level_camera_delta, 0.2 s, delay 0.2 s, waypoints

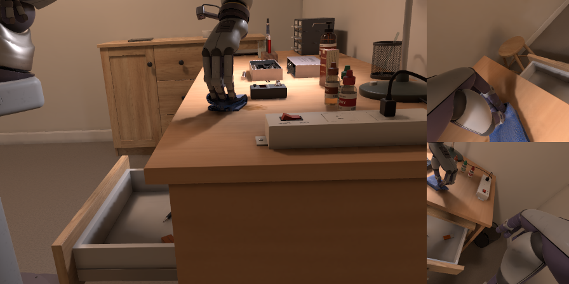R -337 -18 571, 0 100 0, 93 0 -36, 106, tips 16 -12 136, 28 115 137, 6 116 138, -18 116 134. L 4 153 763, -1 100 0, 33 0 94, 0, tips 16 -48 134, 23 -60 138, 6 -59 137, -12 -55 134. Camera 942, -2 32 95, 100 5 0

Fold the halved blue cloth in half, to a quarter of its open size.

R500500500 L502491504500500500500t505475488i498520491m500508496r500499500
